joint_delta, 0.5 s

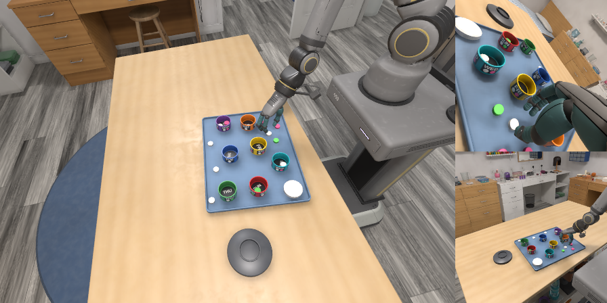R joints 58 32 38 141 -32 -14 -15, 383 -27 47, 0 0 -100, 94 33 0, 27, tips 13 20 104, 20 59 106, 5 59 105. Torso joints 551. Base. Camera 597 437 606, -8 -58 -81, -97 23 -6

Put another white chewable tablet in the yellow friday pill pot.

R425563417477535449447490t500505500i500494500m500493500 B500500500
